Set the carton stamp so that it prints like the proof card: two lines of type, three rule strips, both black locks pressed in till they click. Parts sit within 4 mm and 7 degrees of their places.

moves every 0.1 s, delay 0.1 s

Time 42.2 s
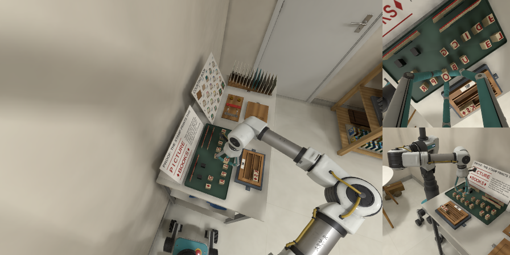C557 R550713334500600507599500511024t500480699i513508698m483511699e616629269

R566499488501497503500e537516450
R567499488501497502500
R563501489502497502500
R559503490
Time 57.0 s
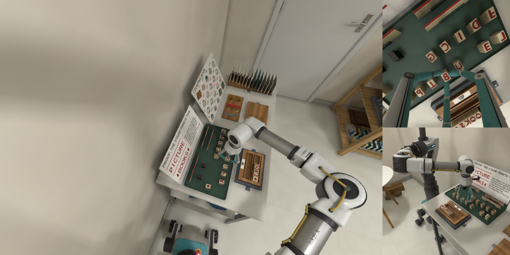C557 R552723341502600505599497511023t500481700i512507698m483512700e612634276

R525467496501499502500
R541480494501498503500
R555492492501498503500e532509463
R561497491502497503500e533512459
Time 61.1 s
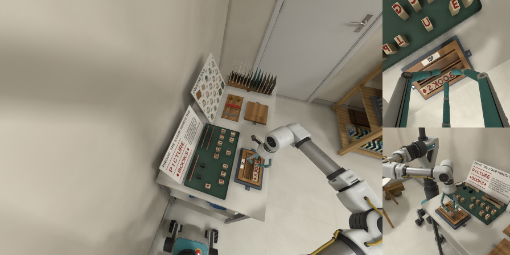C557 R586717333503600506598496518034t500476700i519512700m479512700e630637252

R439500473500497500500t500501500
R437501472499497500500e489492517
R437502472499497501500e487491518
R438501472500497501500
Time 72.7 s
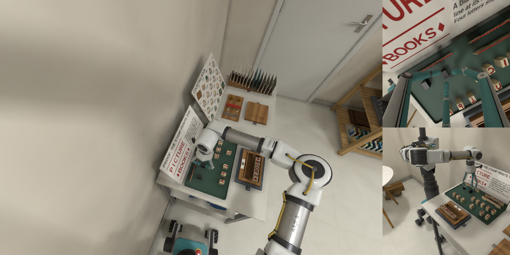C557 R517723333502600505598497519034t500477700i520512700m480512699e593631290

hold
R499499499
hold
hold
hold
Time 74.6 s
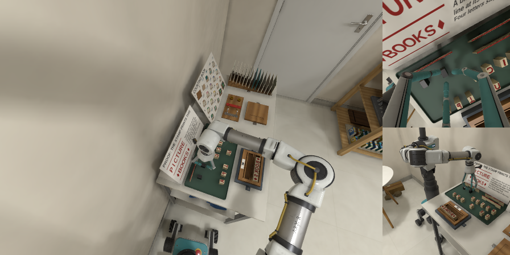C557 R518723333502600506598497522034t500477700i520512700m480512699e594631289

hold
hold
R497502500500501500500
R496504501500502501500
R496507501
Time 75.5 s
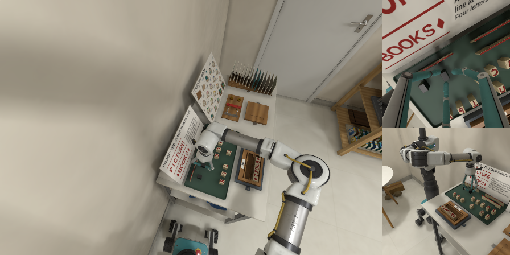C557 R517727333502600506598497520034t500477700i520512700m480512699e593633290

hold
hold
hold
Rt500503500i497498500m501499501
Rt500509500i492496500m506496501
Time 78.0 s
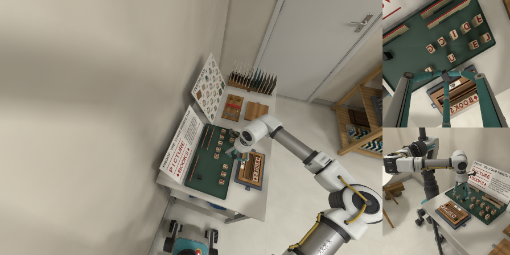C557 R562713341497600508598502519023t500481699i512507698m482511700e619633267

R561499510501501502500
R561499509
R560499509502500501500m503494498
R553503508
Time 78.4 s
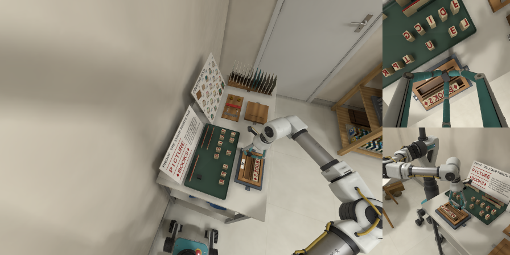C557 R583713344494599509598504518023t500481699i512507698m482511700e626637259

R544508506501500501500e508508488
R527514504
R512518502
R502514500
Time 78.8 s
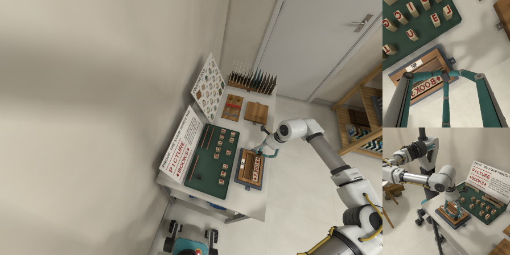C557 R597717347493599510598506518024t500480699i512507698m482510699e629640255

hold
hold
hold
R496500496500497500500
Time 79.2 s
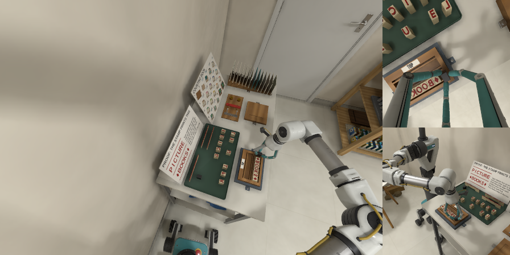C557 R598720347493599510598505518024t500480699i512507698m482510699e629642255

R495501493500495499500
R495503493500495499500
R497503496
R499503498499499499500
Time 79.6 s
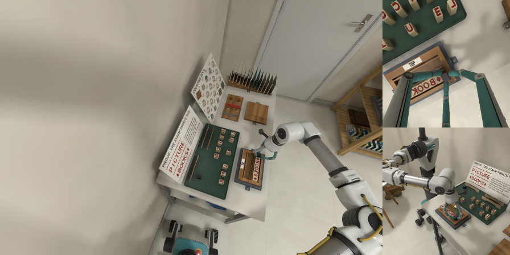C557 R597721346493599510597504523024t500480699i512507698m482510699e630642254

R500502499499500498500
R498502499498500496500
R496503500498500494500
R495504501498500493500
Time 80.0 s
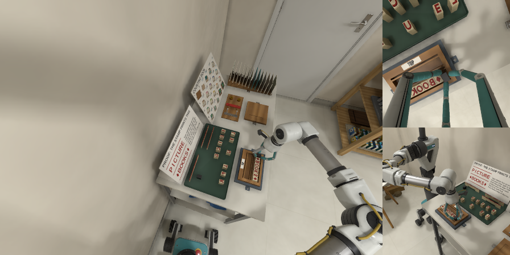C557 R597722345496600508597502523024t500480699i512507698m482510699e629642255

R495505501498500494500
R496502500499500496500
hold
R499499499
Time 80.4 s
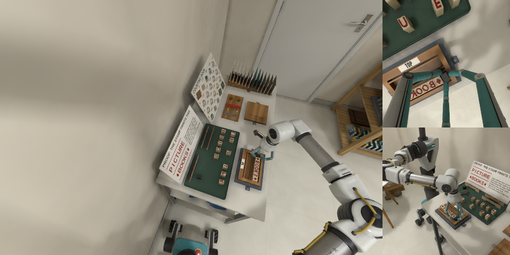C557 R596724346503600506597496523024t500480699i512507698m481510699e627641258

R499499499
Rm504496499
Rt500502499m503497499
R499499499t500501500m501499500
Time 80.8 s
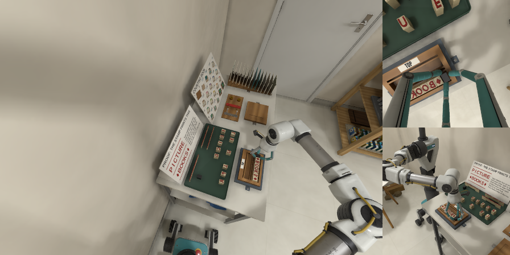C557 R596724346503600506597496523024t500480699i512507698m481510699e627641259

R499500499t500499500m499500500
Rt500498500i501501500m499500500
Rt500498500i502501500m498501500
R499498499i502501500
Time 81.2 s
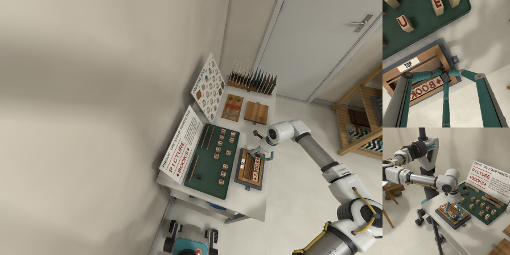C557 R596724346503600506597496523027t500478699i513507698m480511700e627641259

R499495499i502501500
R498486499i505503501m501500500
R497478500500502500500t500499500i505503501
R494476503500512501500
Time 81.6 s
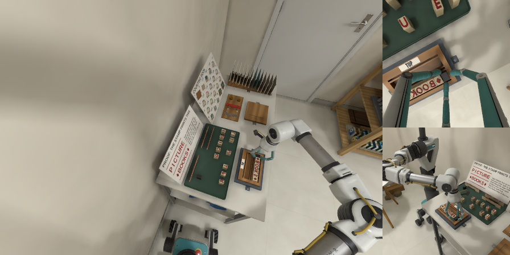C557 R596722345503600506597496523031t500478699i517509698m479512700e627641258

R490481507499525502500
R485489512499541502500i501501501e487493518
R480495516499553503500e483492523
R477498518500561503500e482496525
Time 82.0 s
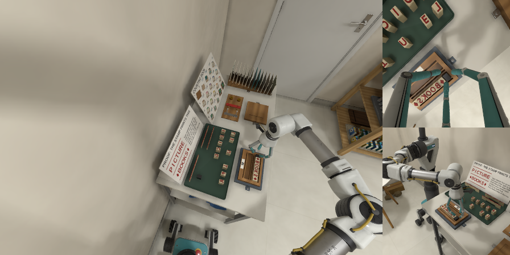C557 R593717348502600504600498491033t500477699i520511699m480512700e625638261

R476500519500564503500e481499526
R476501519499565502500e480499524
R476501519499565502500e478498526
R475500519499565502500e477498526
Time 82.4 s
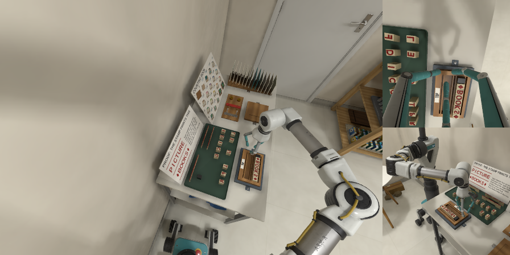C557 R585717355501600502566501424033t500477699i520512700m480512700e618636270

R476501519499565501500
R476501519498565501500
R476501518498565500500
R476500518498565500500
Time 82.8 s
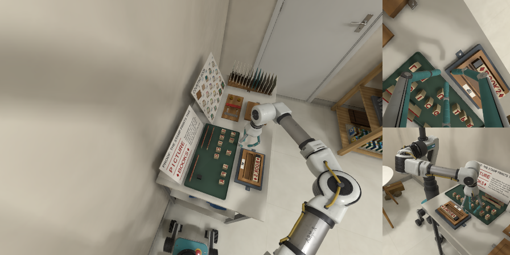C557 R577718361500600499494499400033t500477699i520512700m480512700e610635278

R476500519498565499500
R476500519498565499500e472503522
R476501519498564499500e470502523
R478501517498559499500
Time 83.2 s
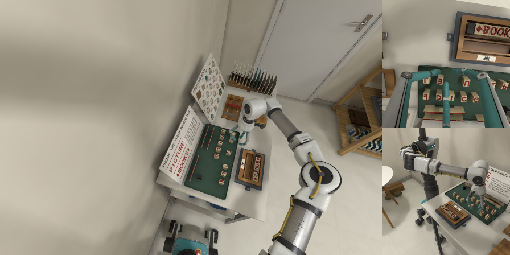C557 R569718368499600496425497434033t500477699i520512700m480512700e601635285

R481503515498552499500
R486508510498537499500
R492512505499522499500
R496510501
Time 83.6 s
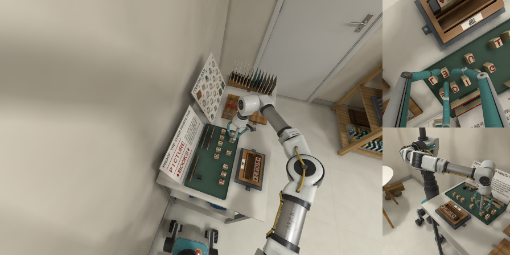C557 R563720373497600495401497485033t500477699i520512700m480512700e593636291

R498505500500503500500
R499500499
hold
hold
hold
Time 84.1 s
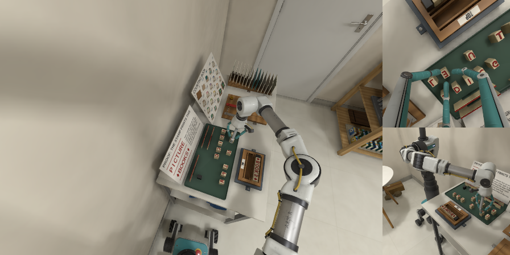C557 R563723373497600494401497490033t500477699i520512700m480512700e592638292

R499504498
R499509498
R499512498
R499510499
hold
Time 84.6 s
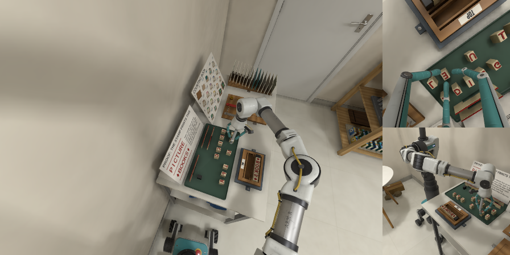C557 R563725373497600494401497490033t500477699i520512700m480512700e592639292

hold
hold
R499499498t500502500i497498500m502499500
Rt500507500i492495500m507496500
R499499499t500511500i491495500m510494500
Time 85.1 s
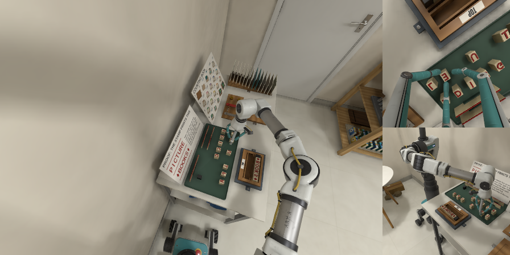C557 R563727373497600494401497490032t500477699i519511700m480511700e592640292

Rt500501499i497498498m504497498
Rt500501498i499500498m503495497
hold
R499497499m502496499
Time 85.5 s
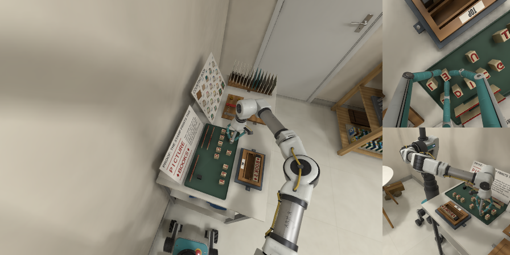C557 R563727373497600494401497490024t500479699i513507698m484511699e592640292

R499489499
R499478498500499499500
R499466497501497500500
R500460493501492500500
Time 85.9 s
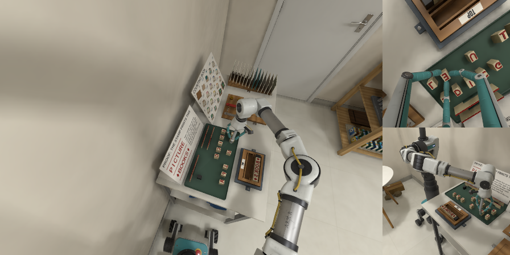C557 R563724373497600494401497490024t500479699i512507698m483511699e592638292

R502467485502479501500
R504480477502465502500
R507491469503452502500e531493476
R508497464504444503500e535496473
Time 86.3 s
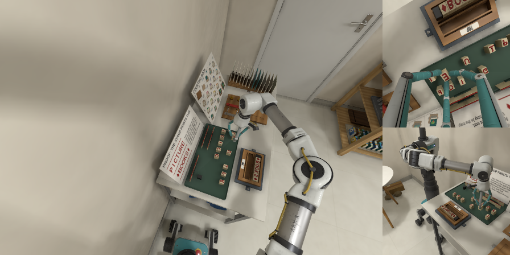C557 R564714369498600496405496469024t500479699i512507698m483511699e597632288

R508498462505440502500
R508499460504439502500m502495499
R509499461505438501500
R508499461505438501500
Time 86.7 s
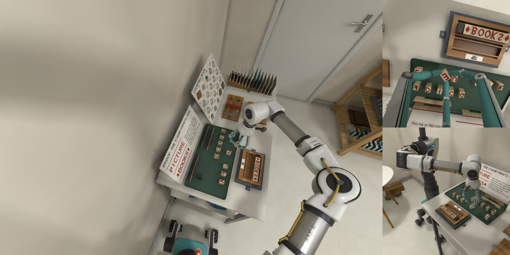C557 R567713357497600499447498415024t500479699i512507698m483510699e609631278

R508498461505438500500
R508498460505438499500e528508468
R508499461505438498500e526507467
R508499461506438498500e525508466
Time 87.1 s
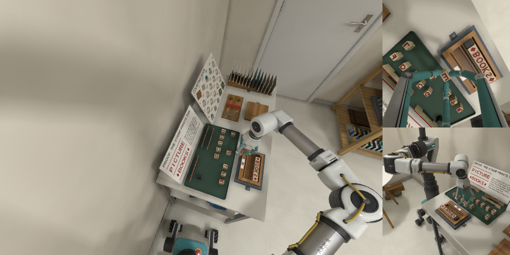C557 R570713344495600503518504402024t500479699i512507698m482510699e620634266

R508499461505438498500e524510465
R508499461505438498500e524511462
R508498461506438497500
R508499461506440496500
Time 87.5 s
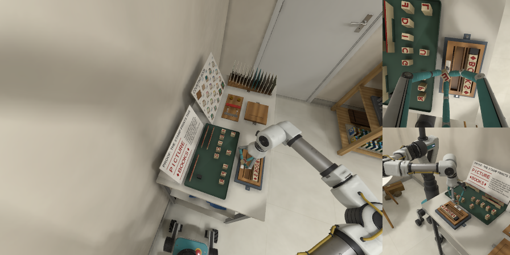C557 R573713331494600506580508441024t500479699i512507698m482510699e629636254

R507501465506446496500
R506505471504455496500
R503512481503470498500
R501516490501484499500e504507491
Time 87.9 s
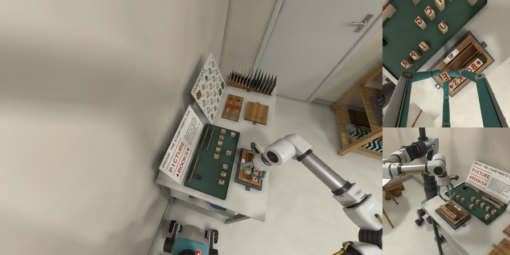C557 R576713319493599510600506503024t500479699i512507698m482510699e635640241

R499513497
R499507499
hold
hold
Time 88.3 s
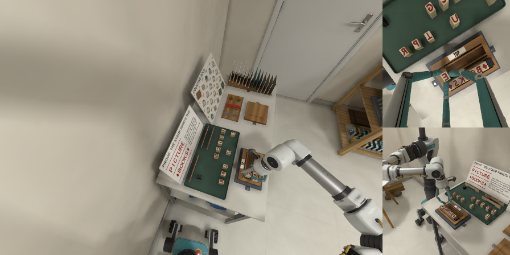C557 R576718317493599510598505517024t500479699i512507698m482510699e636642239

hold
R498500497500500499500
R498501496500499498500
R498502496
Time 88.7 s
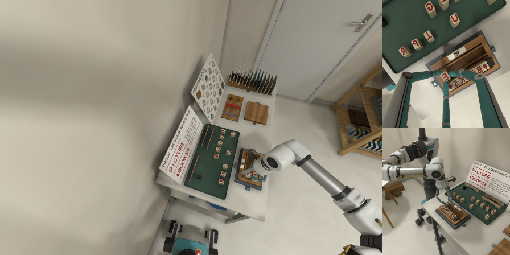C557 R576719317493599510598505517024t500479699i512507698m482510699e636642239

R499503498
R499503498500500499500
R500503499500500498500
R498502499499500496500
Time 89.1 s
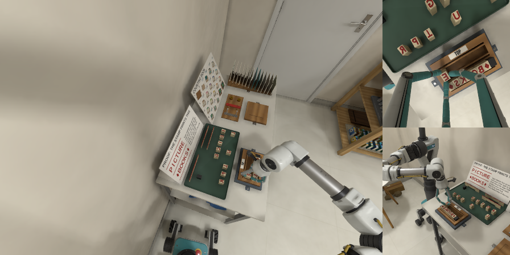C557 R576720316495599510598504518024t500479699i512507698m482510699e636642240

R496503499498500494500
R494504499498500493500
R494504498498500493500
hold
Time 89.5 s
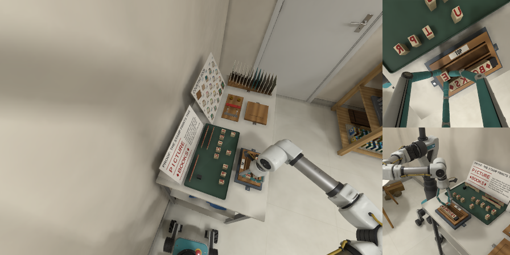C557 R576722316501600508598497518024t500479699i512507698m482510699e634641243

Rt500503500m504497499
hold
R499499499
hold
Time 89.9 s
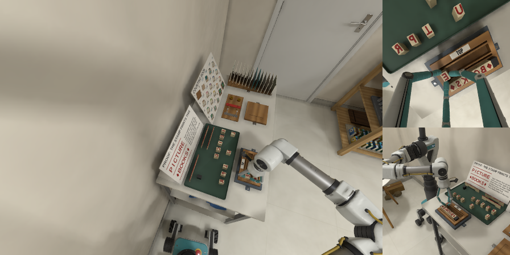C557 R576722315504600507598495518024t500479699i512507698m483510699e633640246

Rt500502499m502497499
Rt500501500m501499500
R499500499t500499500m499500500
Rt500499500i501501500m499501500
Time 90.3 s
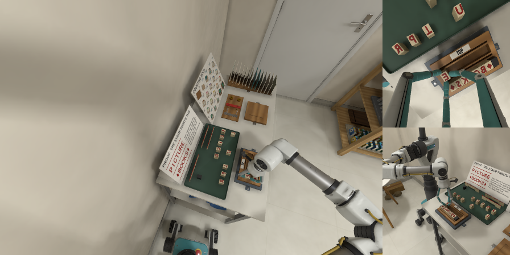C557 R576723315504600507598495518025t500478699i512507698m482510700e633640246

Rt500498500i502501500m498501500
hold
R498496500
R498489499
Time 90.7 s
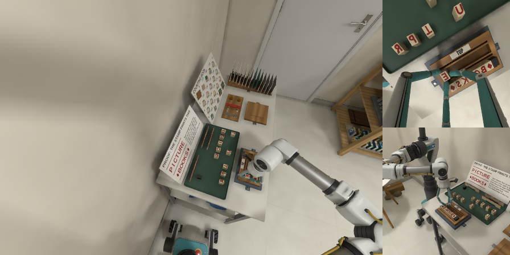C557 R576723315504600507598495518028t500476699i514508698m482510699e633640246

R496482499m498502500
R486481497500499500500t500501500i504502501m499501500
R474485495500498500500i505503501
R459493493499497500500e488490522
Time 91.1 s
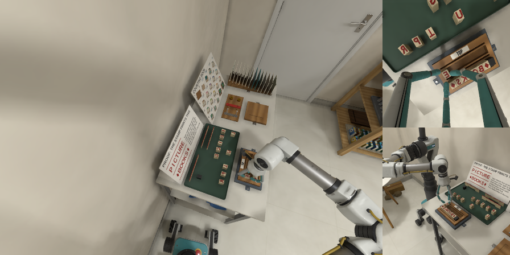C557 R573718315504600507598495519031t500477699i516510698m480512699e633639246

R449499492499496500500i503501501e483490530
R442503490499496501500e480491534
R441504490500496501500e479493534
R445505491500496501500e477495534
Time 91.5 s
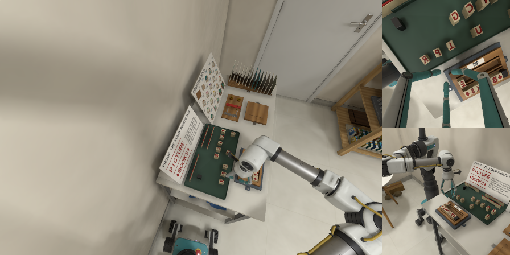C557 R556718312503600506597495523033t500477699i520511700m480512699e627635256

R453506492500496501500e479496529
R467510494
R482512496
R493510498
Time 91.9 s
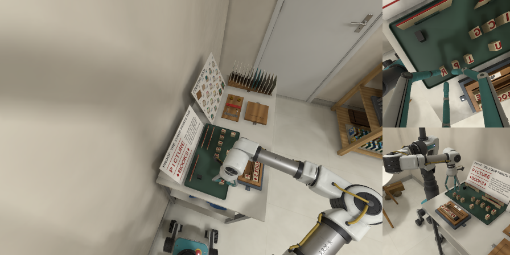C557 R542721309502600506596496527033t500477699i520511700m480512699e620632267

hold
hold
hold
R499505499
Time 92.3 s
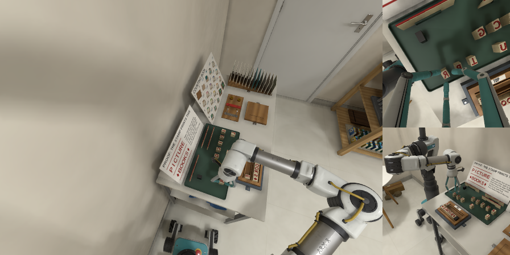C557 R541723309502600506596496527033t500477699i520511700m480512699e619634269

R499510500
R499512500
R499509500
R499505499500500500500
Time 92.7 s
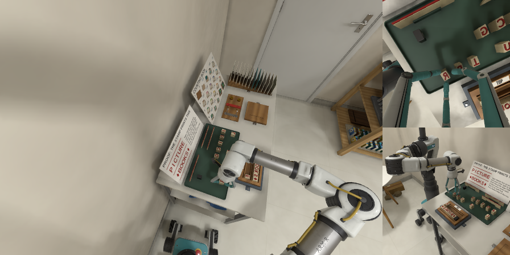C557 R541726309502600506596497527033t500477699i520511700m480512699e619635269

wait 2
R499499500
hold
Rt500502500i497499500m502499500
Rt500508500i492496500m507496500
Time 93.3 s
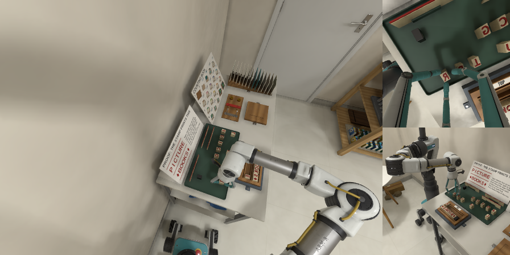C557 R541727309502600506596497527033t500477699i520511700m480512699e619636269

Rt500503500i498499500m502499500
Rt500503499i496497498m505496498
Ri498499498
Rt500505499i495497499m506494498
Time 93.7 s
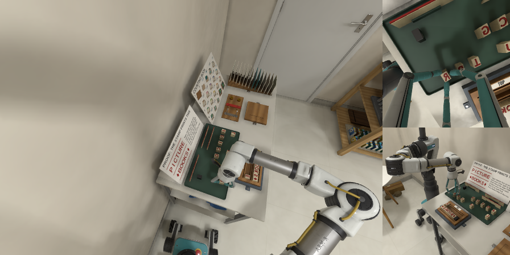C557 R541727309502600506596497527025t500480699i514508699m483511699e619636269

R499497499t500506499
R499490499
R499480499
R501468500
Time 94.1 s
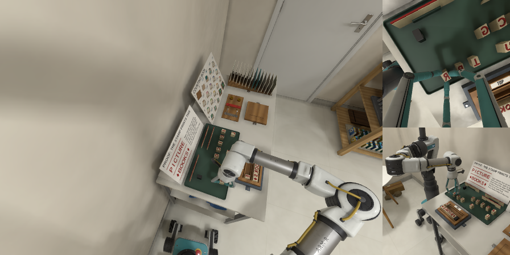C557 R541726309502600506596497527023t500481700i512507699m483511699e619636269

R506461502
R520467505500501501500e515494477
R535479510501503503500e523501467
R549491514501504504500m504493499
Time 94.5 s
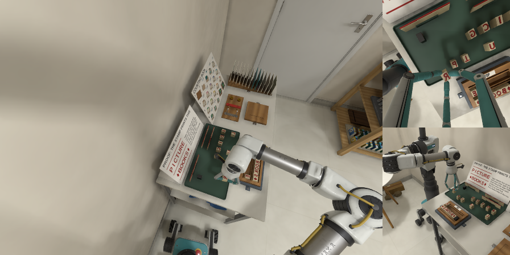C557 R545714311501600506596497526023t500481700i512507699m483511699e621632265

R556496516502505504500
R558498517502504504500
R558499517502504503500
R552502515502504503500
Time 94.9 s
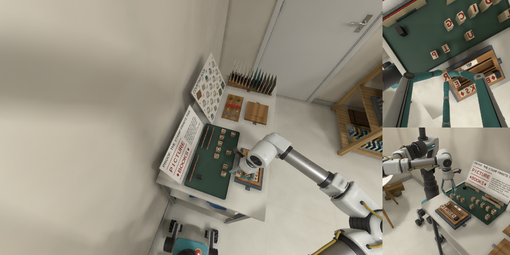C557 R564713317496600508598502521023t500481700i511507699m482511700e630636252

R544506512501503502500
R528512508501502501500
R514515504e505507491
R503513501e502504497
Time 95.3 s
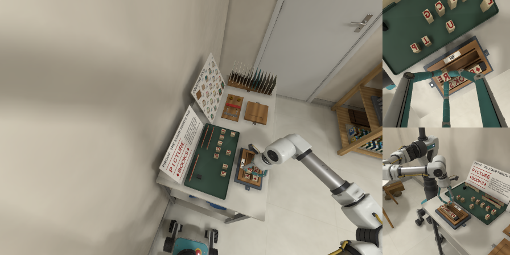C557 R578716322493599510598505518023t500481700i511507699m482511700e635642243

Re501501498
hold
hold
hold
